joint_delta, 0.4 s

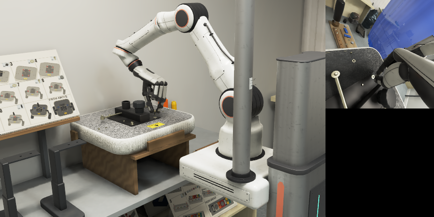R joints -3 32 84 -57 129 102, 536 -20 294, -12 14 -98, -84 -55 2, 0, tips 21 52 177, 23 79 178, 9 63 95, -14 59 84, -30 57 76. Torso joints 542. Base. Camera -692 1026 748, 72 -64 -27, -67 -74 -3

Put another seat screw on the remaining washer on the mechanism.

R499503505509486511500t501506499i501494499m500500500r500500500l501500500 B500500500
